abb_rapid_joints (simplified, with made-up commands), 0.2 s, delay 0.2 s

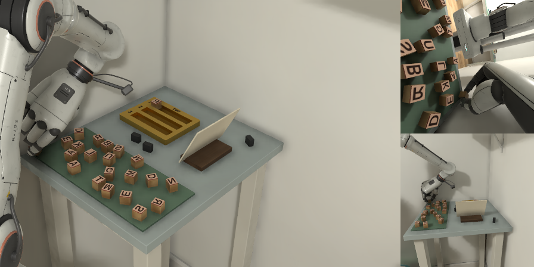R joints -19 31 93 -13 119 122, 444 267 33, -16 54 -83, -95 -31 -2, 4, tips 21 49 177, 22 87 179, 9 62 97, -14 58 86, -31 57 78. Torso joints 386. Camera -270 -539 769, 74 38 -55, 49 -87 6
MoveAbsJ [-18.8,30.6,93.3,-12.8,118.7,121.5], v10, fine, tool0;
g_MoveTo 3.5;
Set_thumb [20.8,49.4,176.8];
Set_index [22.2,86.9,179.0];
Set_middle [8.9,61.7,97.0];
Set_ring [-13.8,58.5,86.1];
Set_little [-30.7,57.1,78.2];
Set_torso [385.9];

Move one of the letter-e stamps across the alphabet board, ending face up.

MoveAbsJ [-17.4,26.9,93.3,-15.9,124.0,119.9], v150, fine, tool0;
g_MoveTo 0.0;
Set_thumb [21.3,54.3,175.6];
Set_index [22.4,81.0,177.6];
Set_middle [8.8,61.8,97.0];
Set_ring [-13.9,58.8,85.6];
Set_little [-30.4,57.0,78.0];
